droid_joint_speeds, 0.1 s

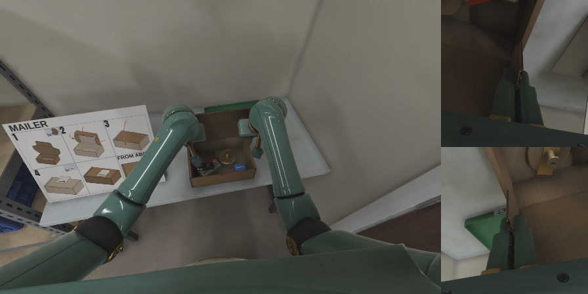R joints 21 -7 -8 96 29 -110 42, 518 -152 171, 43 2 -90, -2 100 1, 3. L joints 30 0 -36 90 38 -114 80, 506 63 170, 42 4 -91, -11 99 -1, 3. Torso joints 466. Base. Camera 102 -7 693, 58 -6 -81, -10 -100 0

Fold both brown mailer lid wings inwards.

[-0.61, 0.42, -0.35, 0.41, -0.48, 1.26, -0.11, 0.96, -0.35, 0.38, -0.52, 0.39, -0.90, 0.81, 0.22, 0.96, 0.000, 0.000, 0.000, 0.00]
